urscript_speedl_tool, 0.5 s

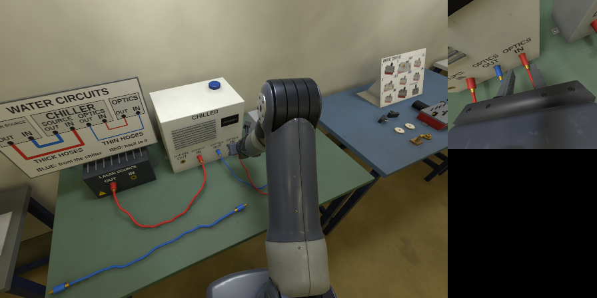R 52 668 647, -20 74 64, 96 3 28, 35. Base. Camera 772, 0 72 69, 100 0 0

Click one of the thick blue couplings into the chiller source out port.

speedl(in_tool([-0.085, -0.044, -0.071, -0.48, -0.23, 0.46]), a=5)
rq_move(173)
set_base([0.000, 0.000, 0.000])
